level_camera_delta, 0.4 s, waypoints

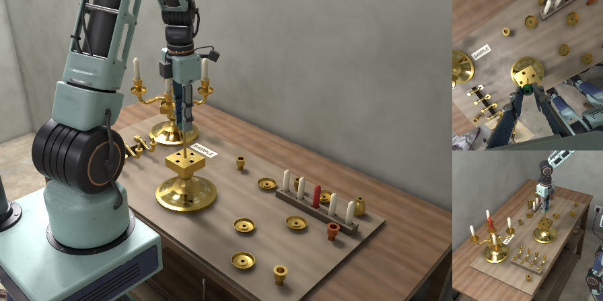R -100 565 1089, 1 100 0, 51 -1 -86, 26. Base. Camera 1613, 1 51 86, 100 -1 0

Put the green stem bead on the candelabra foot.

R500530500500499501490 B500500500
